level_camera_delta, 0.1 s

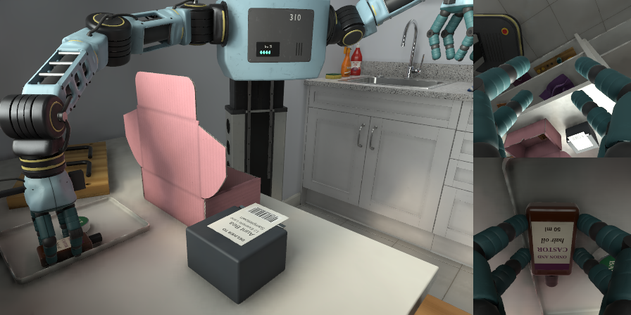R -300 322 470, -1 100 0, -63 0 78, 40, tips 19 -28 131, 19 29 131, -19 28 131, -19 -29 131. L 454 17 705, 0 100 0, 24 0 -97, 39, tips 19 28 131, 19 -28 131, -19 -28 131, -19 28 131. Base. Camera 348, 0 33 94, 100 0 0

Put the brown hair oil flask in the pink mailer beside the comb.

R500497500500500500485t500513497i500480495m500482495r500520495 L500500500500500500501t500500499i500500500m500500500r500500500 B500500500
